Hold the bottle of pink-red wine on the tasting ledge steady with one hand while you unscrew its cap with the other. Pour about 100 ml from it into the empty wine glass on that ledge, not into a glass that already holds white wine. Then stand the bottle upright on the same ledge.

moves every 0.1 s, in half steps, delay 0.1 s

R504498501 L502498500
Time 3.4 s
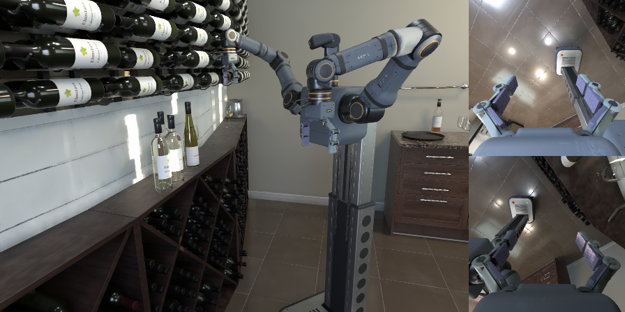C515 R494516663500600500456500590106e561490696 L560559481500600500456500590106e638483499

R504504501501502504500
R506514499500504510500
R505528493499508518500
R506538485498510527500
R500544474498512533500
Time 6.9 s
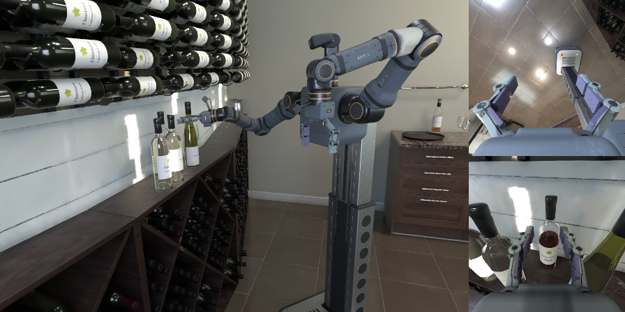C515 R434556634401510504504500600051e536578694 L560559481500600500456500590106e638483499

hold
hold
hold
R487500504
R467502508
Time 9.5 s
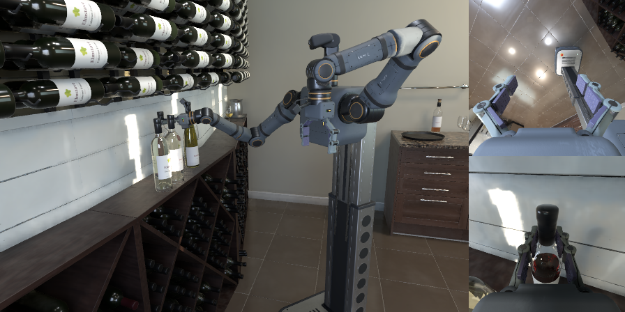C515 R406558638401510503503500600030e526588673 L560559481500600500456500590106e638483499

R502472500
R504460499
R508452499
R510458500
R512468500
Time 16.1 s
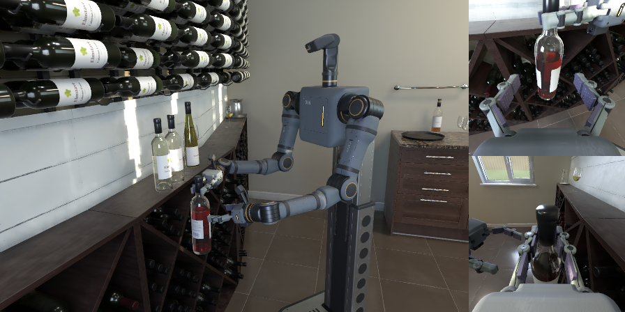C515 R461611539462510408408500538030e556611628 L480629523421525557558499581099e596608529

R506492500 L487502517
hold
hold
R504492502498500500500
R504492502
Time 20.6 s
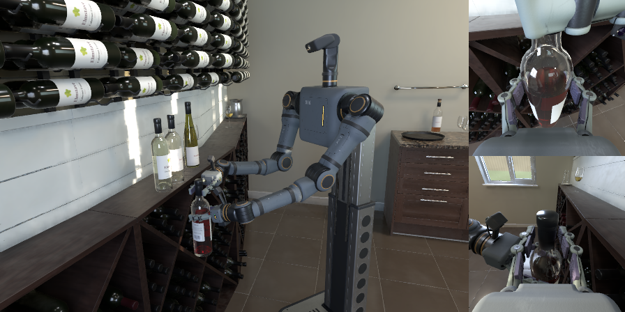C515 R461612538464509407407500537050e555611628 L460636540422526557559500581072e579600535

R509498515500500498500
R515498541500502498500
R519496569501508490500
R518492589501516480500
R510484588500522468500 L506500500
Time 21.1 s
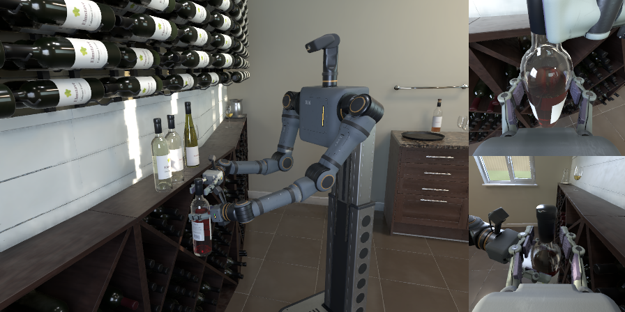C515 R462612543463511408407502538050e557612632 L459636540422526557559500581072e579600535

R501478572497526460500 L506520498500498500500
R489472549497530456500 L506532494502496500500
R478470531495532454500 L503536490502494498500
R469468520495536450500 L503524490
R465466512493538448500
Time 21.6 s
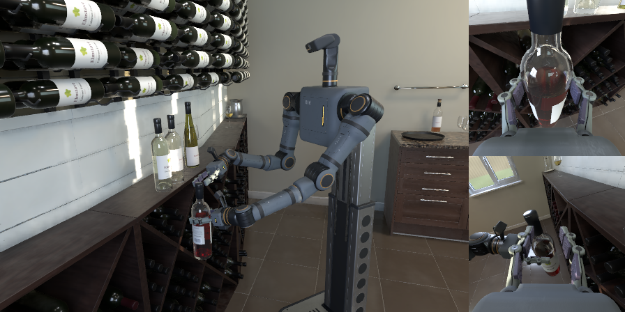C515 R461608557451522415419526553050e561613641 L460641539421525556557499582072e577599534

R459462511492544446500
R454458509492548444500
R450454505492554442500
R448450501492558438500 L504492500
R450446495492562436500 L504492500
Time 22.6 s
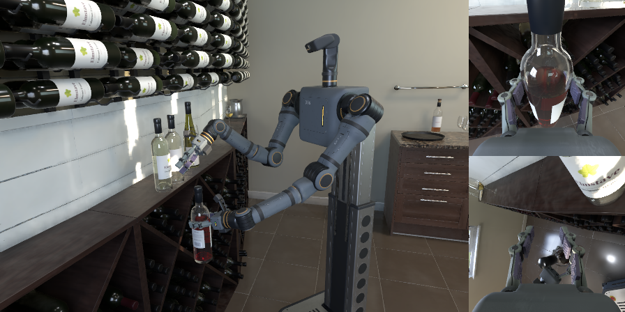C515 R442591556439565455514566574050e539599612 L459643538421527555556498583072e577598533

R512448463500566440500
R518454463500568444500
R528464462502570446500
R535474460503570448500
R545488459503570450500
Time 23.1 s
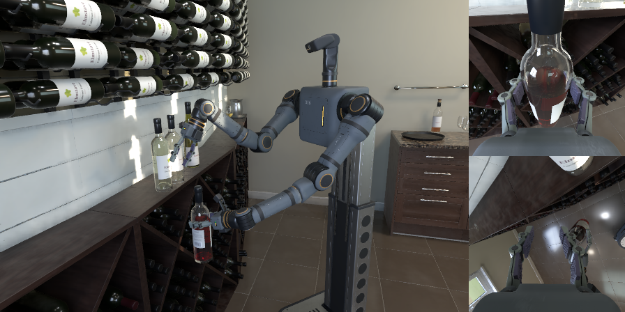C515 R443582548456588480571547553050e526576597 L459643538421526555556498583072e577599533

R554504460503572450500
R560522464503570454500
R562538468503566456500
R561548476504558462500
R555556484502548470500
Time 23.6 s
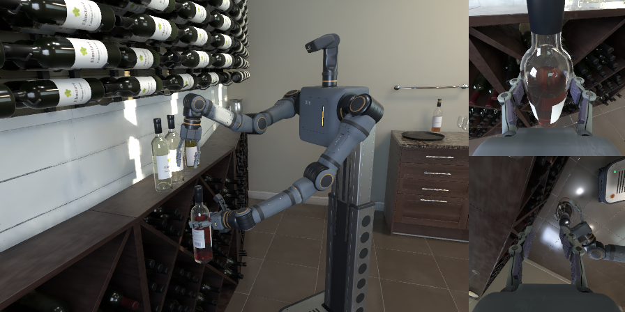C515 R452584539485599498598516510050e521554591 L459643538421526555556498583072e577599533

R546554493501536478500
R534550498501522486500
R522534503
R514520505
R510506507498502500500
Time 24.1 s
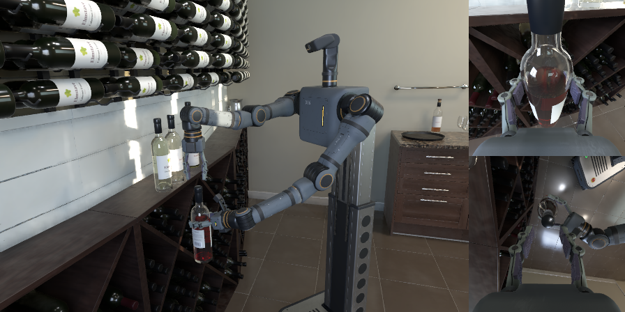C515 R459594536500600502599500486050e520547590 L459643538421526555556498583072e577599533

hold
hold
hold
R509514509
R509530511498500500500
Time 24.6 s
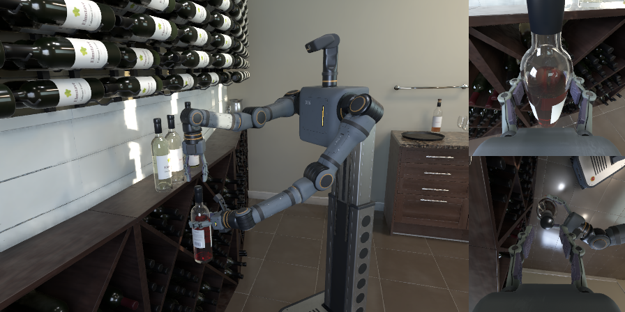C515 R460596536501600502599499485050e520549590 L459643538421526555556498583072e577599533

R509548513
R509554513
R509548511
R509538507498500500460
R509522507498500500460
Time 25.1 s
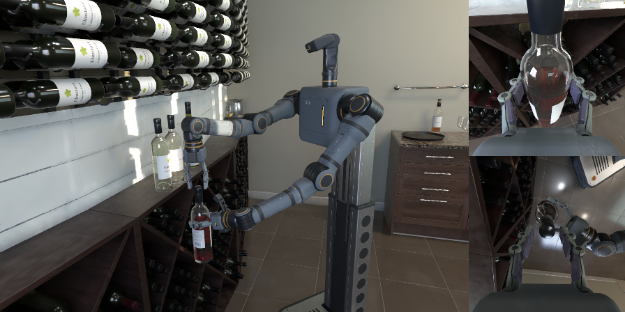C515 R460605537501600501599499485050e521556591 L459643538421526555556498583072e577599533

R508510505500500500460
R508500505
R508496505500500502460
hold
hold
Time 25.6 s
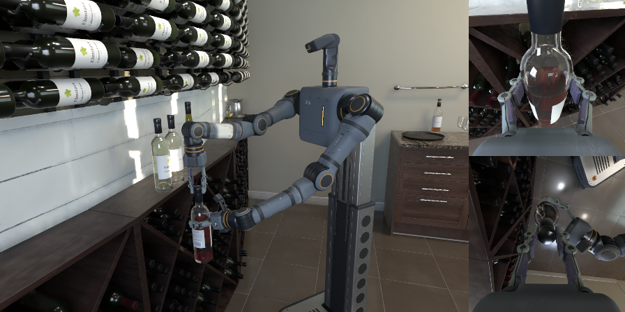C515 R460609537501600501599499485031e521557592 L459643538421526555556498583072e577599533

hold
R506496506500496500500
R506496506500476500500
R506496506498450500500
R508496505498412500500
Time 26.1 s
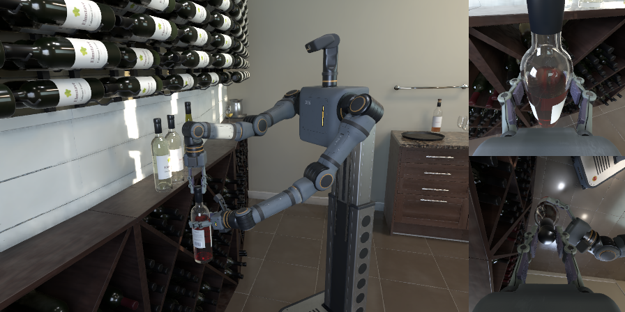C515 R460609537501600501599499486030e521558592 L459643538420526555556499583072e577599534

R508494505498380500500
R508494505498360500500
R508494503498352498500
R508496505498352498500
R508496505498352498500
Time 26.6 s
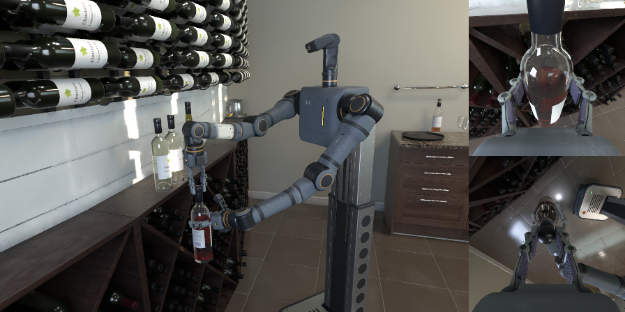C515 R460608537501600501579499561030e521558591 L459643538421527555556499583072e577599533

R509494507498352498500
R510494507498352496500
R510494507500352496500
R510496507500352496500
R510496507500352496500
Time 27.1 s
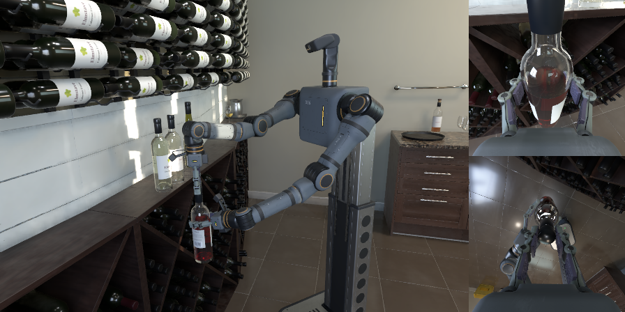C515 R460608537500600500486500599030e522558592 L459643538421527555556498583072e577599534

R510494507500352496500
R511494509500354498500
R511494509500354498500
R511494509502352498500
R511496509502352498500
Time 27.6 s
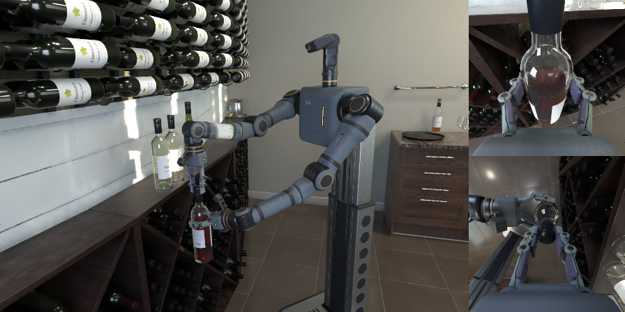C515 R460608537501600499407501538030e522559592 L459643538421527555556498583072e577599533

R511496509502352498500
R511494509502352500500
R509494509502352500500
R509494509502360500514
R509496509502400500500
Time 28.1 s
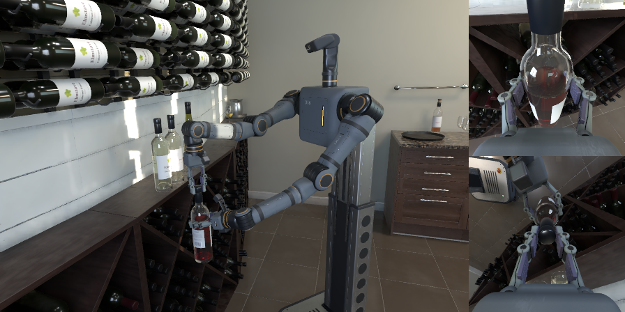C515 R460608537501600499421501438030e521558592 L459643538421526555556498583072e577599533

R509496507502444502500
hold
R510496505500502502500
R508496505500546500500
R508496505502592500500
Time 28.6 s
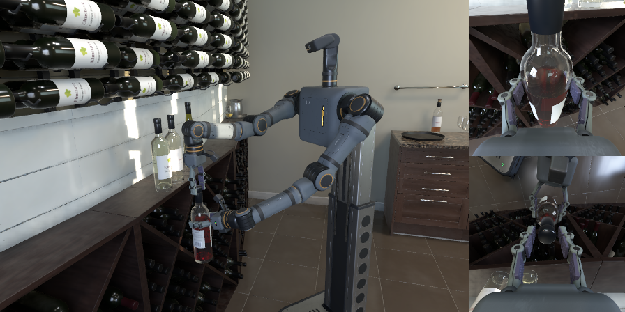C515 R460608537501600501455501411045e521558591 L459643538421526555556498583072e577599533

R506496506502628502500
R506494506502642502500
R508496505502646502500
R508496505502646502500
R509496507502646502500
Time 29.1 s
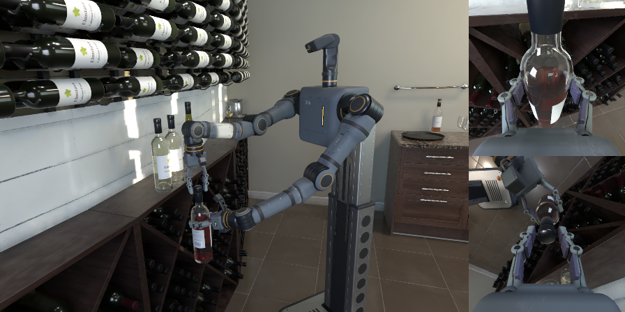C515 R460608537501600501404502471045e521557591 L459643538421526555556498583072e577599533

R509496507502648502500
R509496507502648502500
R508496505502648502500
R508496505500646502500
R508496505500646502500
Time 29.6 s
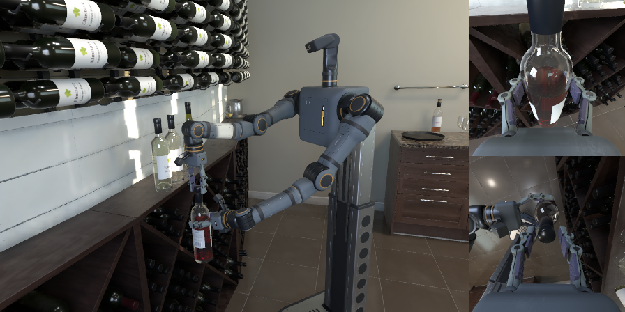C515 R460608537501600501427500568045e521557591 L459643538421526555556498583072e577599533

R508496505500646502500
R506496506502648502500
R506496506502648500500
R506496506502648500500
R506496506502648502500
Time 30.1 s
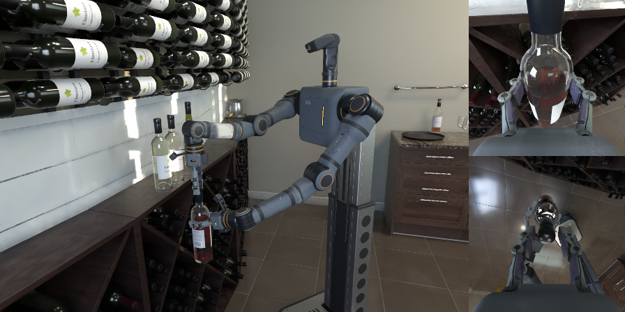C515 R460608537501600501522499597045e521557591 L459643538421526555556498583072e577599533

R508496505502646502500
R508496505502646502500
R508496505500638502460
R508496505500600502460
R509496507500556502460
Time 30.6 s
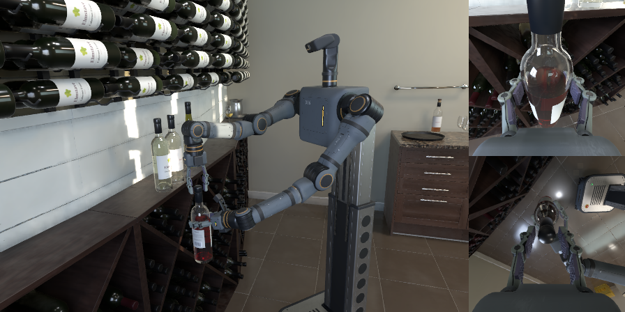C515 R460608537502600501595498530045e521557591 L459643538421526555556498583072e577599533

R508496505500522502460
R508496505500506500466
hold
hold
hold
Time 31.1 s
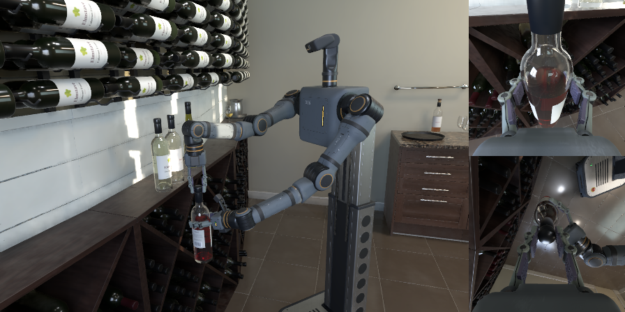C515 R460608537501600501600499506031e521558592 L459643538421526555557498582072e577599533

R506496506500496500500
R508496505500476500500
R508496505498450500500
R509496507498414500500
R509496507498384500500
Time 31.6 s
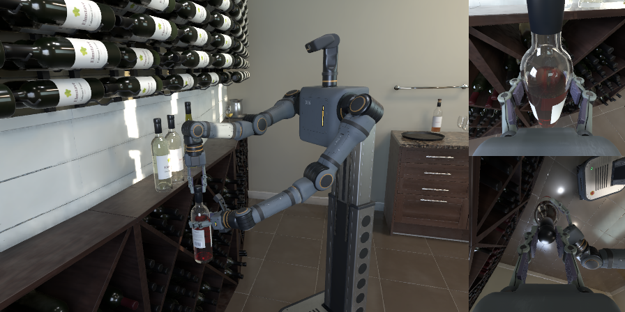C515 R460608537501600501599498517031e521557592 L459643538421526555556498583072e577599533

R508496505498364500500
R508496505498356498500
R508496505498352498500
R508496505498352498500
R509496507498352498500
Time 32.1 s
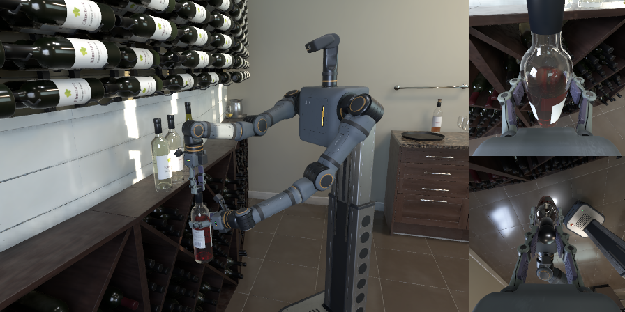C515 R460608537501600501547499588031e521558591 L459643538421527555556498583072e577599533

R509496507500352498500
R510496507500352498500
R510496507500352498500
R510496507500354498500
R510496507500354498500
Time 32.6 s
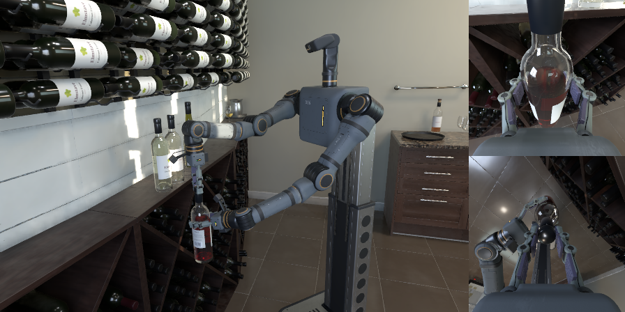C515 R460608537501600500447500585031e521558592 L459643538421527555556498583072e577599533

R509496507498352498500
R509496507498352500500
R509496507498352500500
R508496505498354500500
R506496506498354500500
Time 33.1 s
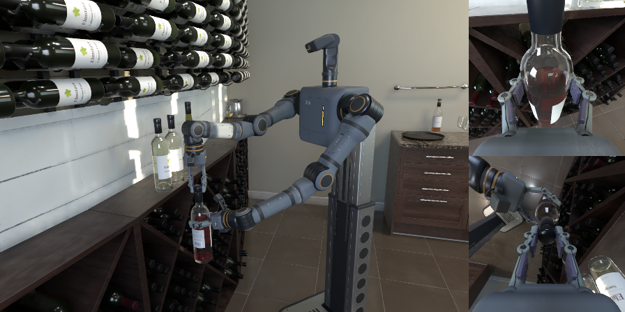C515 R460608537501600501400501497031e521558592 L459643538421527555556499583072e577599534

R506496506498352500500
R506496506498352500500
R506494506498360500500
R508488505500400500500
R508482505500444500500
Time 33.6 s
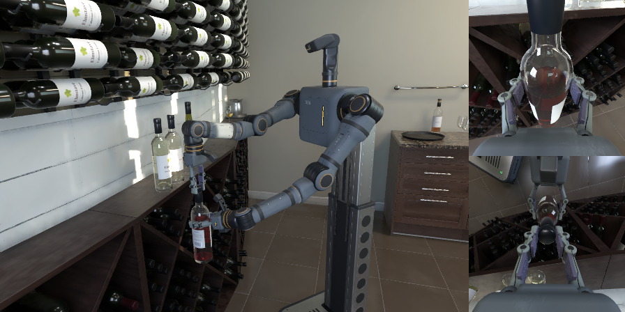C515 R460608537501600501452501412031e521557591 L459643538421527555556499583072e577599534

hold
hold
hold
hold
hold
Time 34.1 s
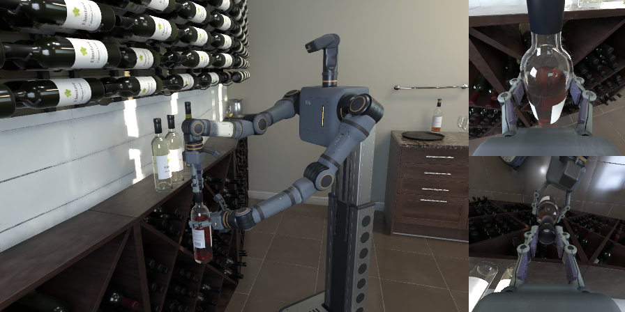C515 R460606537501600501475502403031e521556591 L459643538421526555556498583072e577599533

R507472508498502500500
R507448508496506502500
R501430510488522507500
R495432514483538509500
R488448529477554510500
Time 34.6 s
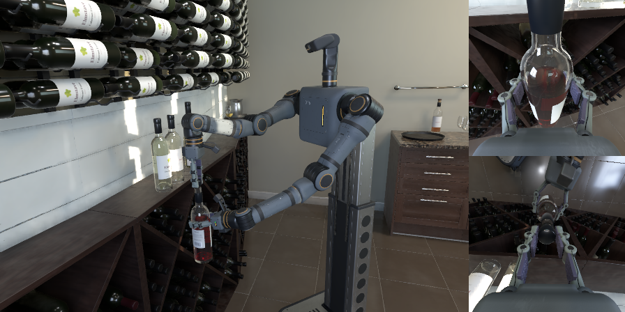C515 R460600537500600499471499404031e521558591 L459643538421526555556498583072e577599533

R483468547474564508500
R478488566472570506500
R475500580474574502500
R474510592476574500500
R476514600478574495500
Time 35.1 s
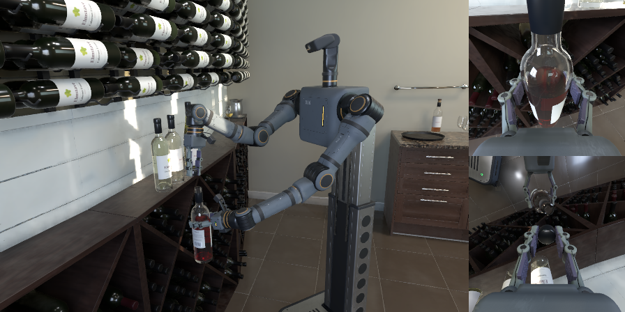C515 R455593546490598483434481427031e523573598 L459643538421526555556498583072e577599533

R479518606480574495500
R481518611480574493500
R485518615482574493500
R490516619482574493500
R494514621484574493500
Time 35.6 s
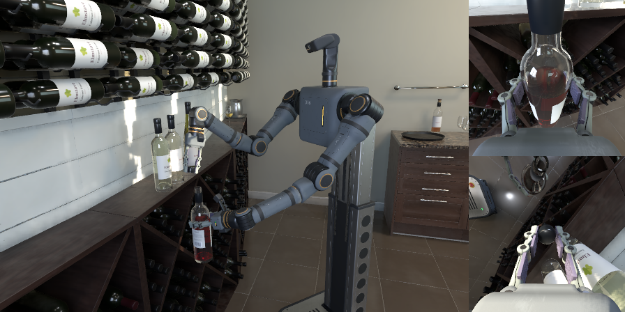C515 R450597568482595475407475474031e523587614 L459643538421526555556498583072e577599533

R500510622483574491500 L504488502
R504508622485576491500 L499474508500504502500
R508506622485576489500 L491456515500508502500
R508504618487576489500 L482430525500514504500
R502502616489574487500 L476410532500518504500
